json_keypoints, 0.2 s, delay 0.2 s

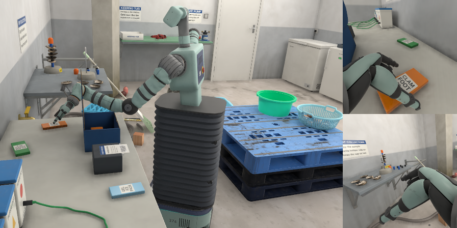R 265 -407 103, 73 52 -45, 66 -70 26, 61, tips 13 -11 103, 13 89 104, 5 37 63. L 611 454 42, 61 34 -71, 49 -87 0, 61, tips 13 11 103, 12 -89 104, 5 -37 62. Base. Camera -288 1764 668, 20 -91 -36, -97 -23 6
{"right": {"points": [178.0, -469.0, 156.7, 238.7, -378.7, 92.0, 292.1, -435.6, 113.2], "thumb": [12.7, -10.6, 103.2], "index": [13.2, 88.8, 103.9], "middle": [4.7, 36.9, 62.6]}, "left": {"points": [538.1, 413.1, 127.5, 631.1, 418.8, 41.7, 591.6, 489.5, 41.8], "thumb": [12.8, 10.8, 103.1], "index": [12.4, -88.9, 103.8], "middle": [5.3, -36.8, 62.2]}, "base": [0.0, 0.0, 0.000]}

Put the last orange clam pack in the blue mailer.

{"right": {"points": [178.4, -469.2, 156.5, 239.2, -378.8, 91.8, 292.6, -435.7, 113.0], "thumb": [12.6, -10.3, 103.3], "index": [13.8, 89.0, 104.3], "middle": [4.7, 36.9, 62.5]}, "left": {"points": [538.0, 412.0, 120.6, 630.4, 420.6, 34.5, 588.9, 490.1, 34.9], "index": [12.5, -89.0, 104.1], "middle": [5.3, -36.8, 62.3]}, "base": [-0.1, 0.0, 0.000]}
